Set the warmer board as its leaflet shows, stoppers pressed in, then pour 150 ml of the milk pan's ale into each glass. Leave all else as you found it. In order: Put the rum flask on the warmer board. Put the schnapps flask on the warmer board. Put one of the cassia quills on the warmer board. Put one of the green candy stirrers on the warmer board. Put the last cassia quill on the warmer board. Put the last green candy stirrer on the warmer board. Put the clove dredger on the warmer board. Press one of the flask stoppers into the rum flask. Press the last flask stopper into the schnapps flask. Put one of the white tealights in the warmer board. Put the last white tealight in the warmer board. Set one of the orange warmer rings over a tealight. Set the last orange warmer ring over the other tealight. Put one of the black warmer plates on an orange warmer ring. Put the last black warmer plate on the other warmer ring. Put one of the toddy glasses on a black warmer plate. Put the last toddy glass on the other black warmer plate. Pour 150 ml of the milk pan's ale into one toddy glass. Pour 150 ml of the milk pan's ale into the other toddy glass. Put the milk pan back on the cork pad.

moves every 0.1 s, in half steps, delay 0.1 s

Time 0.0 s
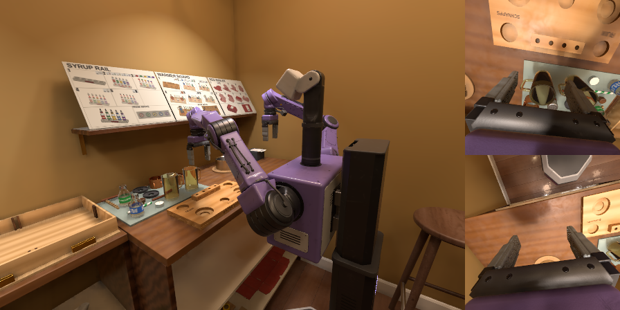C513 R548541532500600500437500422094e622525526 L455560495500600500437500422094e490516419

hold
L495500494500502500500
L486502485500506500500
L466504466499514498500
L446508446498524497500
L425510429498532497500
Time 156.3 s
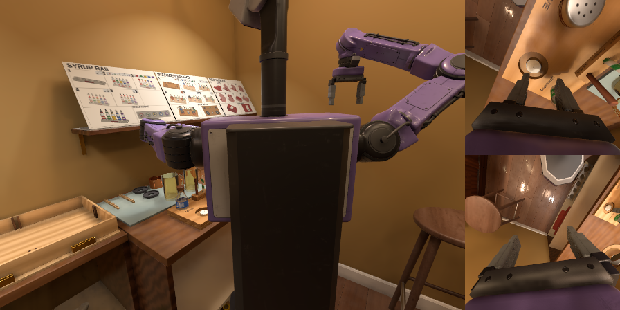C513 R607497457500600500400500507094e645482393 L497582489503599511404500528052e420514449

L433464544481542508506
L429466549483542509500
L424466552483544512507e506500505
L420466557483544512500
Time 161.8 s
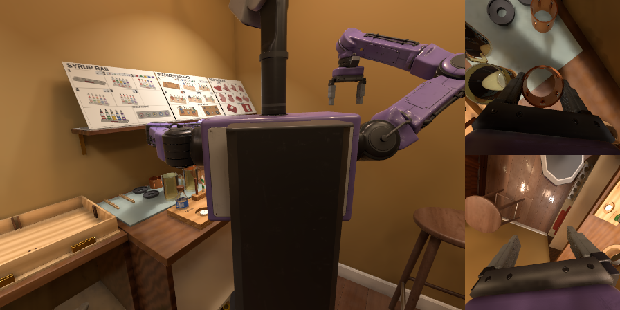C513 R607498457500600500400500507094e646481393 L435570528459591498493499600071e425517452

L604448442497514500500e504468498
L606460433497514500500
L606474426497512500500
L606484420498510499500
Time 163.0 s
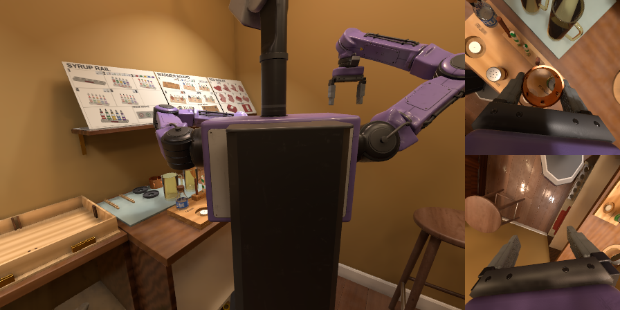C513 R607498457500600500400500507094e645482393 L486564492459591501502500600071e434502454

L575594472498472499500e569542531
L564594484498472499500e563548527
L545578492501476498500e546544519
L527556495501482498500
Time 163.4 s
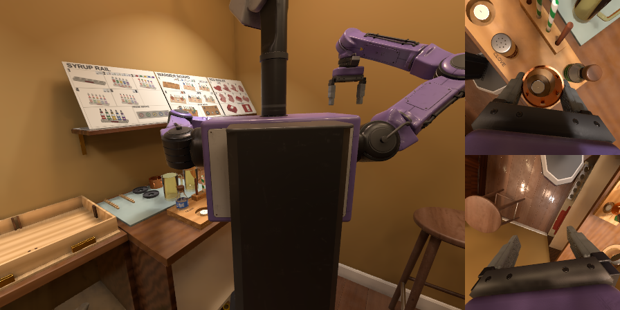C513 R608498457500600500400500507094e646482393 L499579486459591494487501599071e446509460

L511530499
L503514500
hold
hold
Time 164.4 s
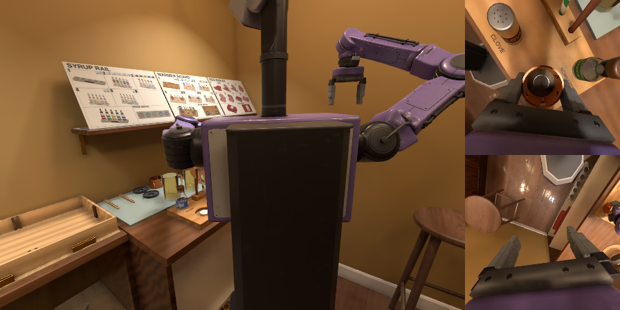C513 R607498457500600500400500507094e645482393 L503587486460591491479500598071e449513461

L500510500
L500510500
L500512500
L500512500
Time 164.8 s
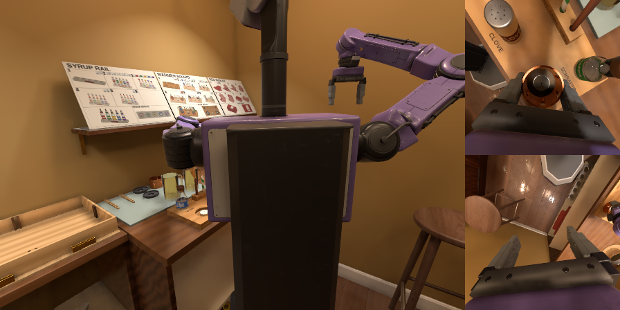C513 R608498457500600500400500507094e645482393 L503589486460591491479501598071e450514461

L500512500
L500510500
hold
hold
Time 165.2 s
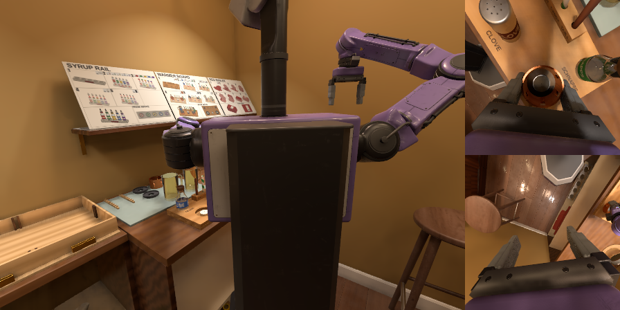C513 R607498457500600500400500507094e645482393 L503591486460591491479501598071e450515461

L500498500
hold
hold
hold
hold
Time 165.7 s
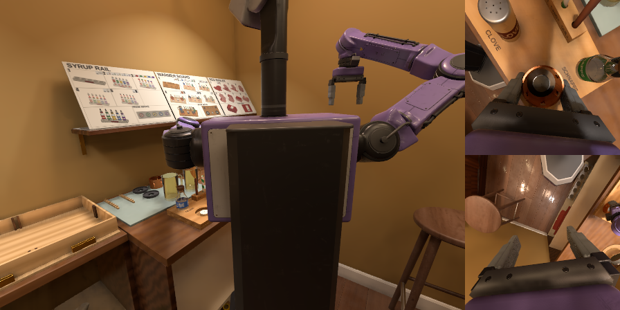C513 R607498457500600500400500507094e645482393 L503591486460591491479501598071e450515461

hold
L498500499500500500512
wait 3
L502496501
L504484501501504498500
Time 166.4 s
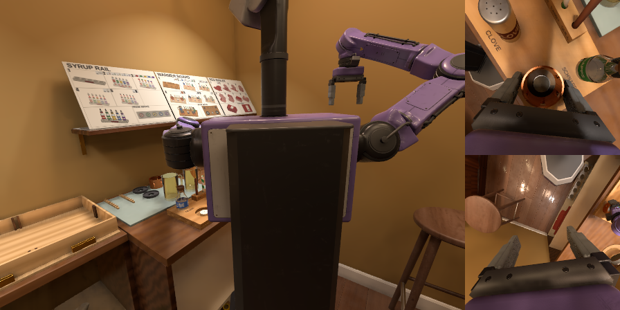C513 R607498457500600500400500507094e645482393 L502591486460591491479501598083e450515461

L508470503502510497500
L508458503502514494500
L498450503501518496500
L473446499501518496500e457474487
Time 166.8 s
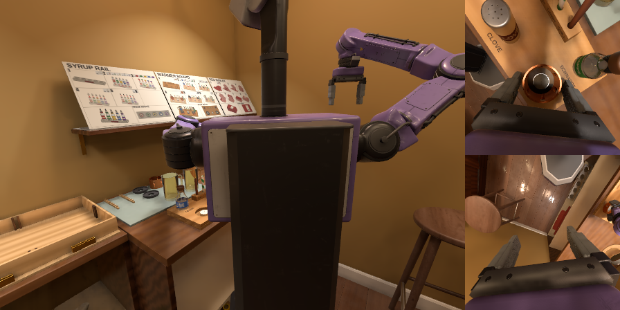C513 R608498457500600500400500507094e645482393 L503587486461592493483500599083e450513461

L443442498501520496500e429476477
L413442498500520497500e405478466
L392442499498520499500e395480456
L381446503500520500500e394484447
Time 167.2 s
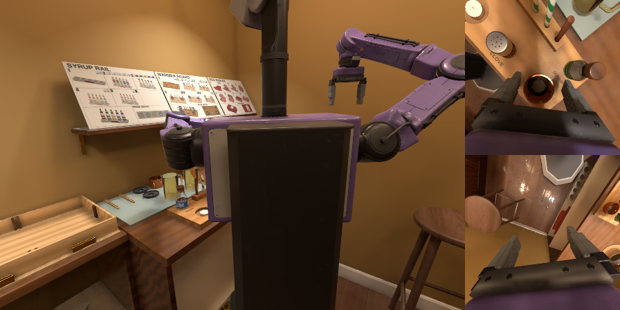C513 R608498457500600500400500507094e645482393 L496578486463593498495500600083e440509458

L374452508499520502500e394494440
L372458517500520503500e400504437
L370464523499520504500e413508437
L368470529499518507500e423512437
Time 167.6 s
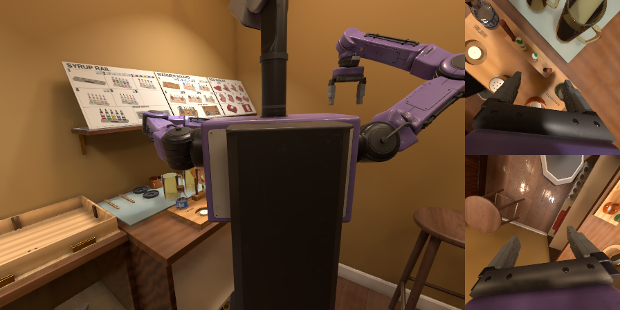C513 R607498457500600500400500507094e645482393 L476570488464593503507500600083e421507448

L367478533499518507500e431520439
L369484537501518508500e442528444
L368488542501518511500
L367494543503518515500
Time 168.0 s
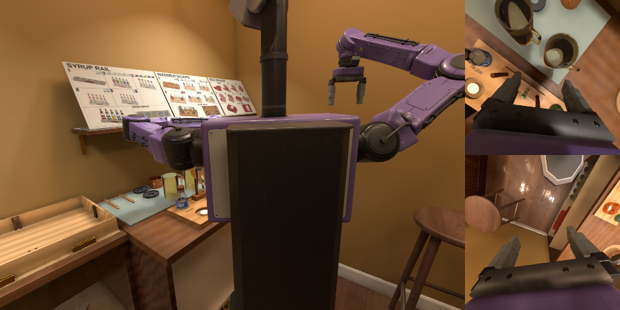C513 R607497457500600500400500507094e645482393 L454565493461592507518500598083e409510438

L367500546503516515500
L369508547505516517500
L371516548505516519500
L372528547507518521500
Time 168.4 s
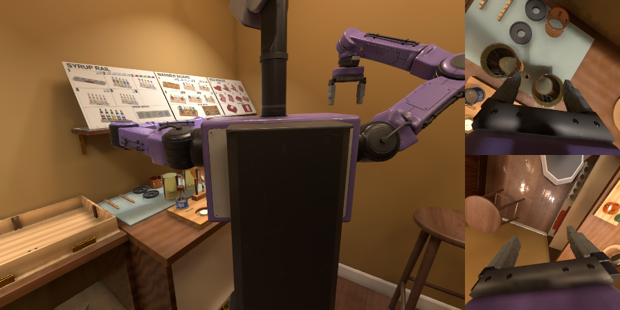C513 R607498457500600500400500507094e645482393 L432565501455589513528500596083e402514430

L373536548508518522500e479530468
L376544548510518523500e483530474
L380550546510518523500e486526479
L390554543510516523500e492520481
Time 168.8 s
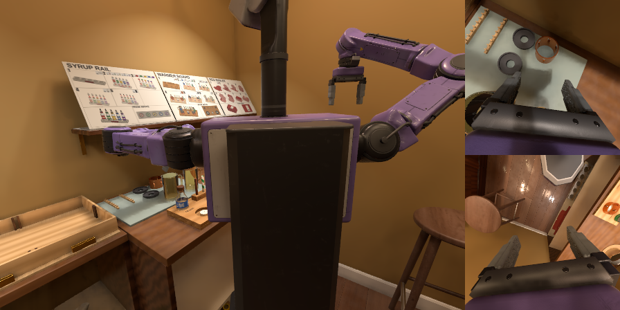C513 R607498457500600500400500507094e645482393 L411570509447582521537500593083e399519425

L404552539511514521500e495520486
L428544530509512517500
L453530521507508513500
L476518511505506507500
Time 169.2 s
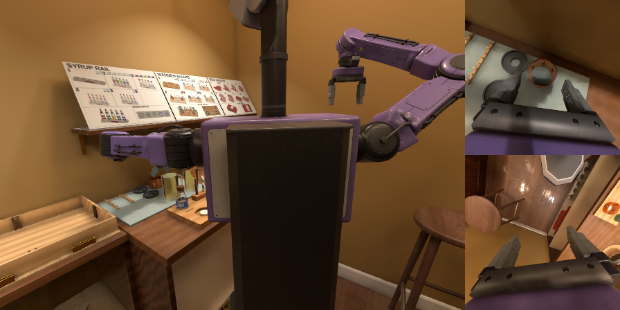C513 R607498457500600500400500507094e645482393 L394579516440574529544501590083e398522423

hold
hold
hold
L496510502
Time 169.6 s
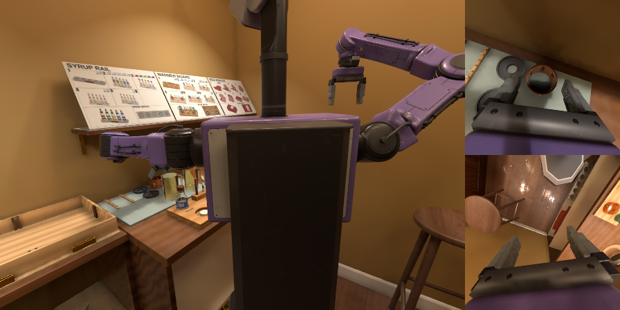C513 R607498457500600500400500507094e645482393 L391581518439572532547500588083e397523422

L489524504
L483540509
L479550511
L480546510
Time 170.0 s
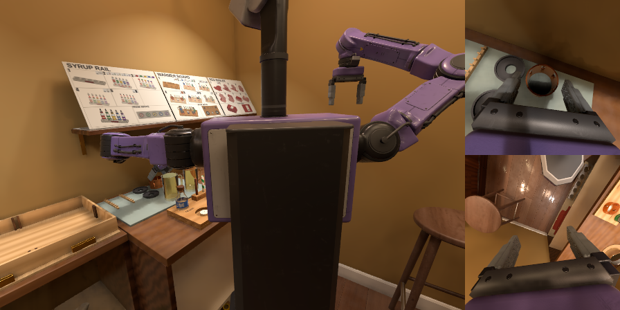C513 R607498457500600500400500507094e645482393 L390584518439572532547500588083e398523423

L485536509500500500500
L491520505
hold
L500502500
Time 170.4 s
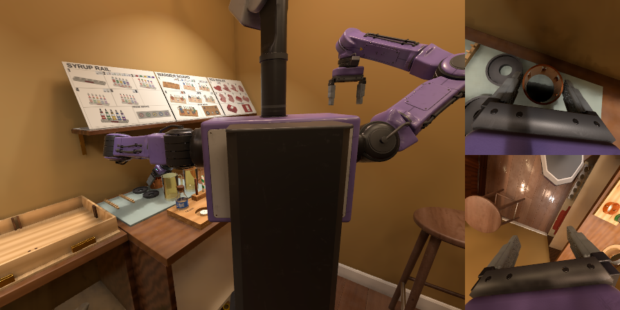C513 R607498457500600500400500507094e645482393 L387591520438572532546500589083e399525425

L500500500500500500476
hold
hold
hold
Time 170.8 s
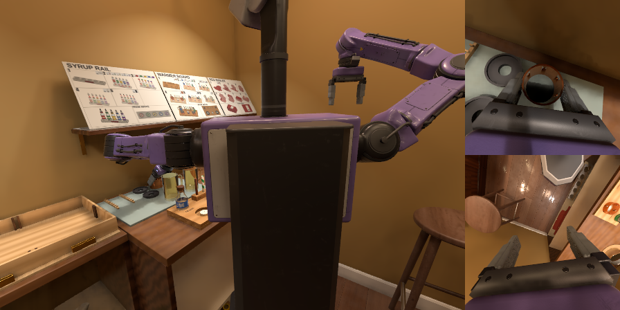C513 R607498457500600500400500507094e645482393 L387591520438572532546500589072e399525425

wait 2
L501486498500504500500
L505470497500508500500
L515440487500512500500
L527418475500516500500
L544400461500516500500
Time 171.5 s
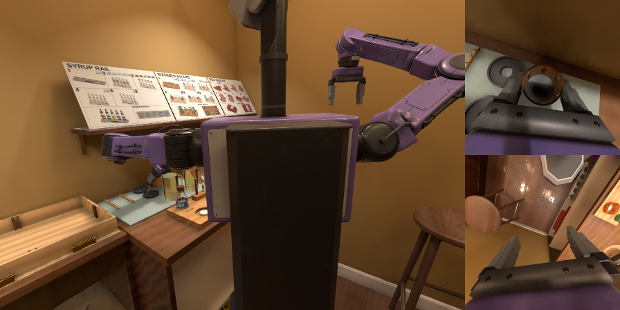C513 R607498457500600500400500507094e645482393 L387587519440572534550500587072e398524423

L554398448500514500500
L565404437
L570412427
L576426420500496500500
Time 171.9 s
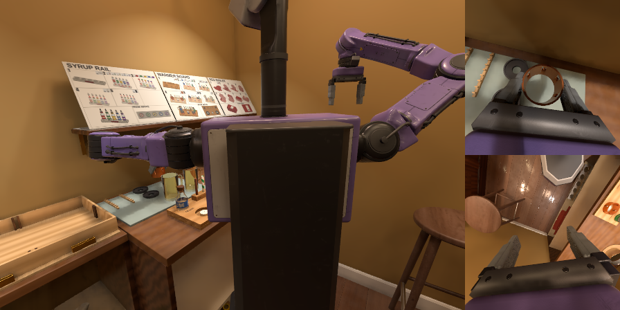C513 R607498457500600500400500507094e645482393 L396571511443572540557500582072e394521413

L581438413500488500500
L586454407499480502500
L590470405499476502500
L592482402499470502500
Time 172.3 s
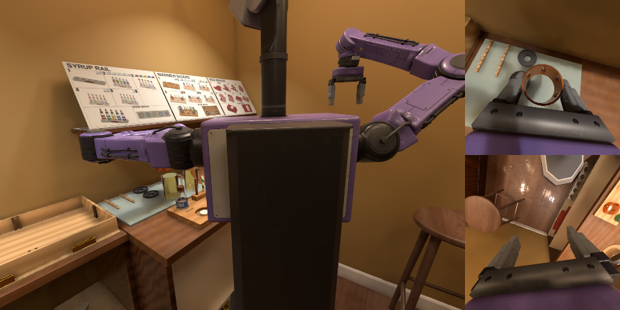C513 R607497457500600500400500507094e645482393 L409560497442572537553499585072e392520409

L593490400499466502500
L595496402500462500500
L598498404500462500500
L598502404500458500500e546410577
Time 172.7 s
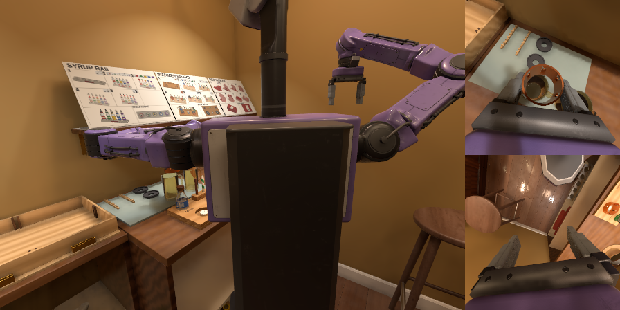C513 R607498457500600500400500507094e645482393 L424558480436572525536500593072e394517414

L596504403499456502500e564376578
L592506402498452503500e584356574
L589510402498450503500e599362568
L586522410499448502500e605392564
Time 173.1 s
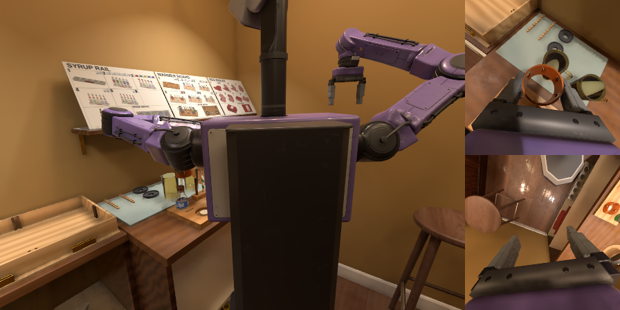C513 R607498457500600500400500507094e645482393 L441559464432572510514500599072e403500427

L583536417500448500500
L572548427500450500500
L563556435498452499500
L553560442500452497500
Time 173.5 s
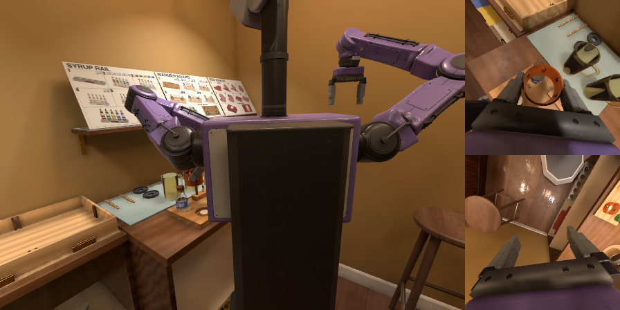C513 R608498457500600500400500507094e645482393 L455564450431571490485500599072e420486438

L545562446500452497500e531530542
L534562453501450498500e516540535
L525562459500452500500
L516560467500452500500
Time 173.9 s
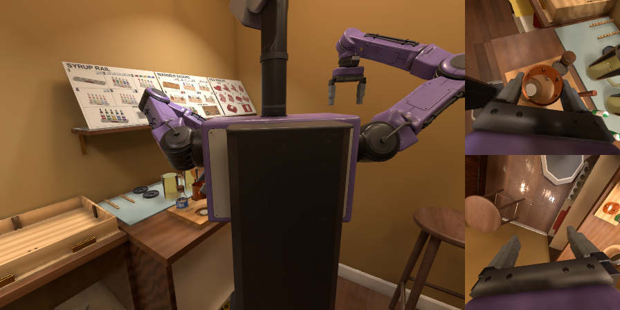C513 R608498457500600500400500507094e645482393 L462574441437572471459500591072e427489445

L509554472500458500500
L504542482500466500500
L503530490501476498500
L501516496
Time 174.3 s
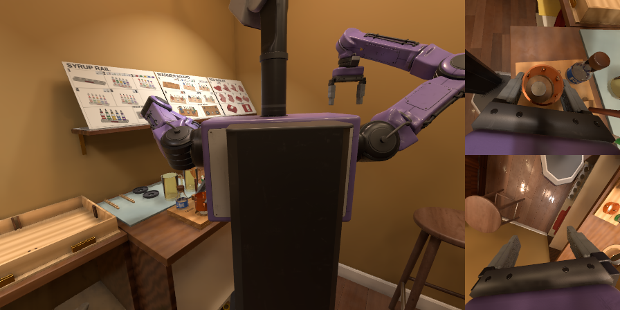C513 R607498457500600500400500507094e646482393 L464583436446572456437500578072e427496448

L501508498500494500500
hold
hold
L500498500
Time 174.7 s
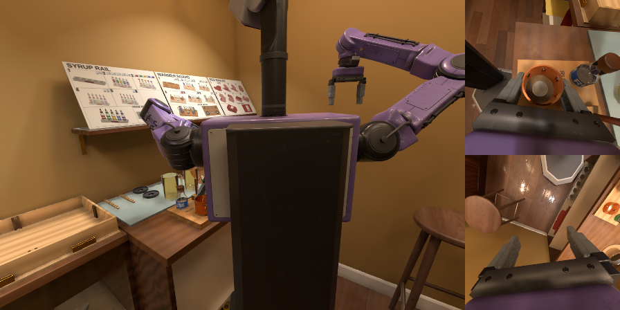C513 R607498457500600500400500507094e646482393 L465586435449572453433500574072e426497448

hold
L498500499
L498502499503500500500
L498506499e496510499
L500508500
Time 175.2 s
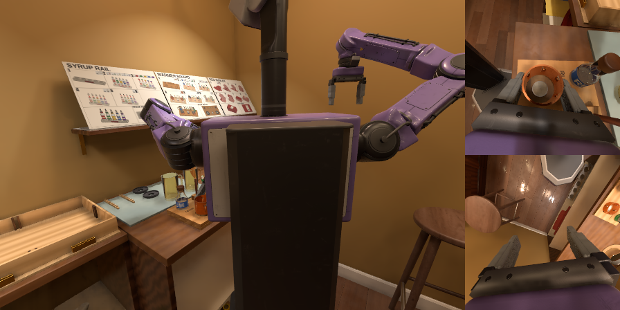C513 R607498457500600500400500507094e646482393 L464586435449572453433500574072e426497448

L500510500
L500512500
L500512500
L501510498
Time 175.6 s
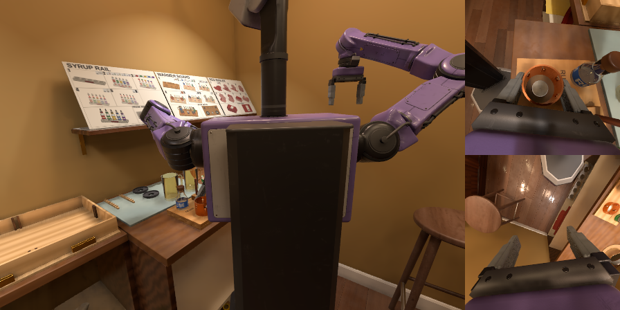C513 R607498457500600500400500507094e645482393 L464588435449572454433499574072e425499448

L501510498
L500510500
L500510500
hold
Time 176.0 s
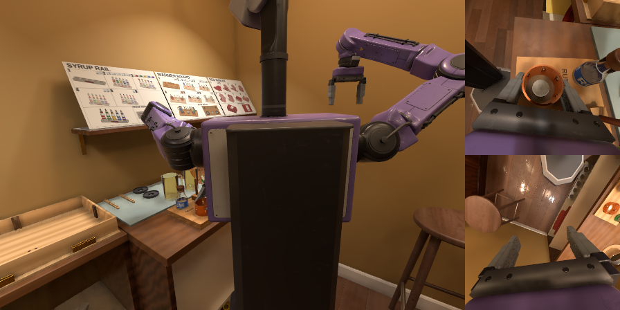C513 R607498457500600500400500507094e645482393 L464590435449572454433499574072e426500449

hold
hold
L500498500500500500500
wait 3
L500500500500500500512
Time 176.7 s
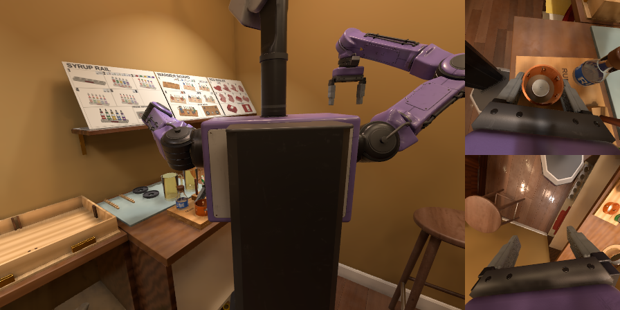C513 R607498457500600500400500507094e645482393 L464590435448572454433499574072e426501450

hold
hold
hold
L502496501501500498500
L506486505504502495500
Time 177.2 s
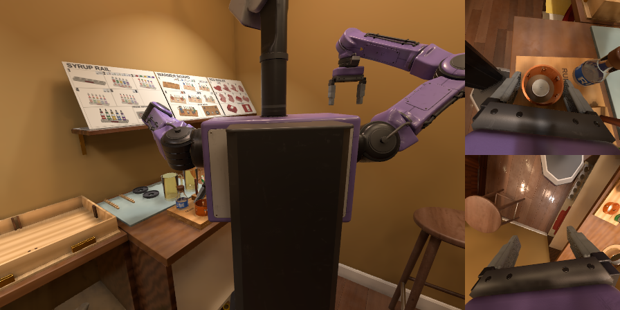C513 R607498457500600500400500507094e645482393 L464590435448572454433499574084e426501450

L511474511507504491500
L515462517511508486500
L510452523516510482500
L489444530518512481500e442478444
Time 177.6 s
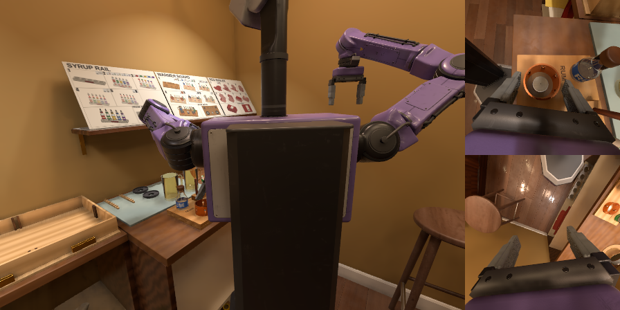C513 R608498457500600500400500507094e645482393 L466586437452577459435500576084e424498447

L460440538516512480500e415492421
L429438546515512481500
L407438551514512483503
L392444553512510484500
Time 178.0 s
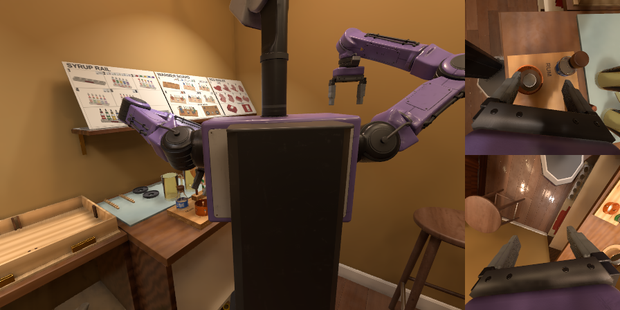C513 R608498457500600500400500507094e645482393 L459576444459586470440500580085e412495435

L387450554510510487500e416562383
L383456556509510489500e435580398
L379466557507510491500
L376476561506510492500
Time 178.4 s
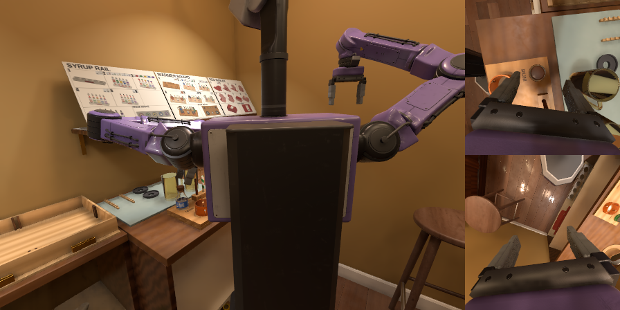C513 R607497456500600500400500507094e645482393 L441567453466591477445500583087e396505415

L373488561504508495503
L374500564502506497500
L377516563500506500500
L380532566
